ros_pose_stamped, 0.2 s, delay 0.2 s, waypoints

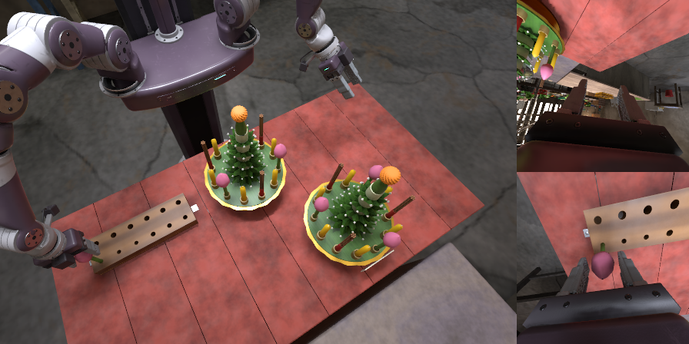R 407 -495 912, 0 0 -100, 0 100 0, 54. L 388 392 1070, 62 39 -68, -52 86 1, 56. Base. Camera 766 -149 1662, -40 23 -89, 50 86 0
right_pose: {position: {x: 0.4069, y: -0.4950, z: 0.9124}, orientation: {x: 0.001, y: 1.000, z: -0.001, w: 0.002}}
right_gripper: {position: 0.0536}
left_pose: {position: {x: 0.3884, y: 0.3916, z: 1.0701}, orientation: {x: -0.244, y: 0.884, z: 0.112, w: 0.383}}
left_gripper: {position: 0.0559}
base: {forward: 0.0000, left: 0.0000, turn_left: 0.000}

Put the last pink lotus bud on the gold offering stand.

right_pose: {position: {x: 0.4065, y: -0.4952, z: 0.9126}, orientation: {x: 0.002, y: 1.000, z: -0.004, w: 0.006}}
right_gripper: {position: 0.0136}
left_pose: {position: {x: 0.3884, y: 0.3925, z: 1.0697}, orientation: {x: -0.244, y: 0.884, z: 0.112, w: 0.383}}
base: {forward: 0.0005, left: 0.0001, turn_left: 0.000}
